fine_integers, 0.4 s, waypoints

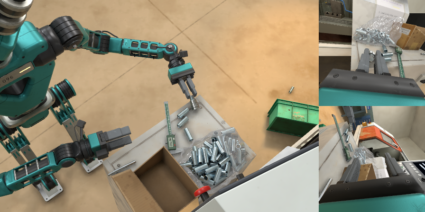R 414 206 147, 29 96 -1, 0 1 100, 66. L 382 528 47, 96 -27 -3, -27 -96 0, 18. Camera 832 -23 1245, -35 31 -88, 61 79 3
41395,20606,14702,3068,20655,20522,6590,38199,52761,4720,21080,-2906,20418,1751

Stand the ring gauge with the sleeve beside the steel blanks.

41402,20576,14696,3075,20664,20510,6590,39605,52413,5672,23927,-3338,17460,0
